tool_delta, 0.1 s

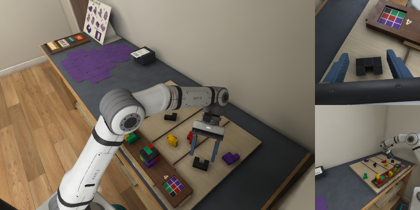R 124 636 392, -27 71 -65, -92 0 38, 66. Camera 725, -4 69 73, 100 6 0

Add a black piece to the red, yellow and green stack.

R478500520500500500500
